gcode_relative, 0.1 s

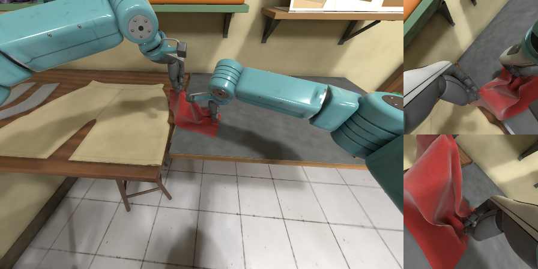R 678 -11 15, 1 0 -100, 100 0 1, 0, tips 16 41 124, 21 54 125, 4 53 124. L 674 114 131, 2 0 -100, -99 17 -2, 0, tips 16 -40 124, 21 -54 125, 5 -53 124. Base. Head 4 46. Camera 260 6 352, 69 5 -72, 7 -100 0

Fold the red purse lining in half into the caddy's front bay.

T1 G91 G1 X0.0 Y0.0 Z0.9
T1 M100 (thumb) -0.4 1.4 -0.4
